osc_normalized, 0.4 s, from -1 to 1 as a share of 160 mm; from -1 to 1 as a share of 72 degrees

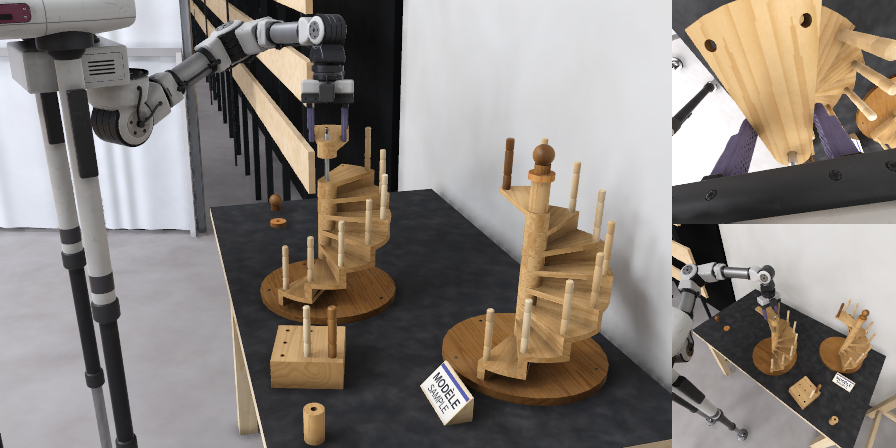R 606 -277 357, -7 -11 -99, 83 -55 0, 59. Base. Camera -178 -1591 746, 49 80 -36, 85 -52 0

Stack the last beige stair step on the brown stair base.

[0.001, -0.001, -0.278, 0.000, 0.000, 0.000, 0.08, 0.000, 0.000, 0.000]
